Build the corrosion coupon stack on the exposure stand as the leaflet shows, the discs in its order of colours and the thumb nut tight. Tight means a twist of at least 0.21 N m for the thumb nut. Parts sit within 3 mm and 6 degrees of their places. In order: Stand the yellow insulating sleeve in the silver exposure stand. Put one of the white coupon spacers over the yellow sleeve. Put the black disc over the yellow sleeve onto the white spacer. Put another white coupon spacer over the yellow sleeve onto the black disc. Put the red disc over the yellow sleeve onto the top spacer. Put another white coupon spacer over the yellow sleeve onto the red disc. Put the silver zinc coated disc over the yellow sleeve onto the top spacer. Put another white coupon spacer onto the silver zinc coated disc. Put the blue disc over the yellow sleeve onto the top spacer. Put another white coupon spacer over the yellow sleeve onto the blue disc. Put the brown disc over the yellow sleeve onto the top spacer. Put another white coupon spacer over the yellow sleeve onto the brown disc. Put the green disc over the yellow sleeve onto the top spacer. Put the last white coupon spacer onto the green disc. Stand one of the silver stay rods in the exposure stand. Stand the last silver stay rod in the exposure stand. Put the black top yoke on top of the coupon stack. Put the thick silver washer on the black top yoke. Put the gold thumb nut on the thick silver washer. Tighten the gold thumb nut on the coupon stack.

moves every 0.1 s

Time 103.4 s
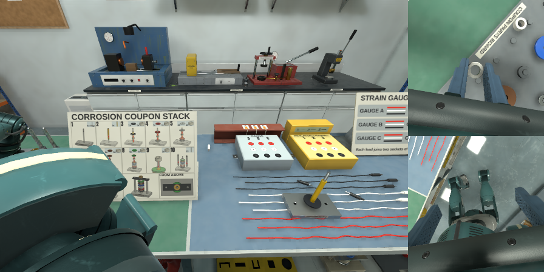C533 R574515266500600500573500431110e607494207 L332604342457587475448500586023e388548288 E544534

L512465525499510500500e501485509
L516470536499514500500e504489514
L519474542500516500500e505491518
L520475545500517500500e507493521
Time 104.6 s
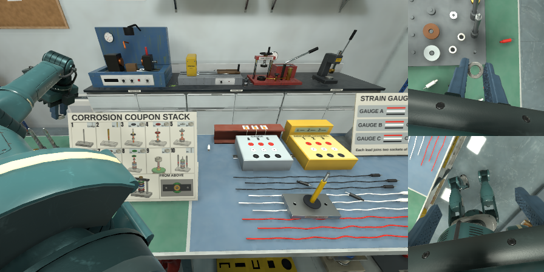C533 R574516266500600500573499431110e607494207 L363571395452587511524500597023e399539315 E544534

L541485525500518500500
L545488520500518500500
L545491516500517500500
L537495511500513499500
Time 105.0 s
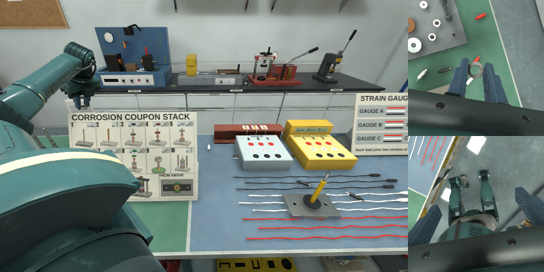C533 R574516266500600500573500431110e607494207 L382565403456586524548500588023e401539318 E544534

L528497506500509499500
L522498503500507500500
L522498502500507500500
L532498503500510499500
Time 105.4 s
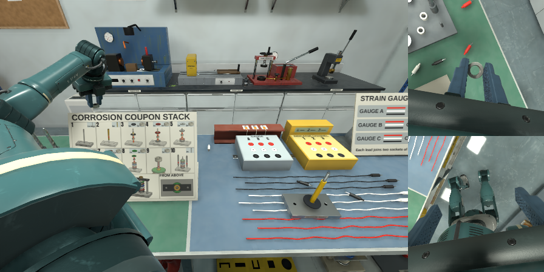C533 R574516266500600500573500431110e607494207 L393564405459587529559500581023e401539318 E544534

L543498504500514499500
L550497503499517500500e504504505
L554497501499518500500
L555497500500518499500
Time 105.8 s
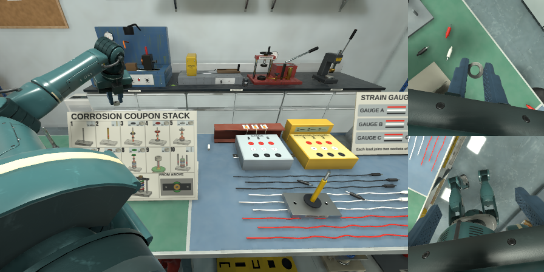C533 R574515266500600500573500431110e607494207 L416562406468587539578500563023e403539320 E544534

L556497498500518499500
L555498496499518499500
L555499494499518500500
L555499492499518500500
